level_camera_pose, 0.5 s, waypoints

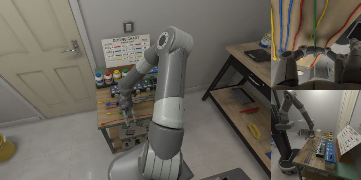R -90 860 501, -13 99 -9, 58 0 -81, 0, tips 0 -14 158, 30 111 167, 0 9 160, -30 113 167. Base. Head -28 50. Camera 1664, 0 77 64, 100 0 0
R477715375487599491558500419000t500500500i500500500m500500500r500500500 B500500500 E500500

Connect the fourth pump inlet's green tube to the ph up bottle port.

R478714377489599492559500420000t500503498m500495498r500505496
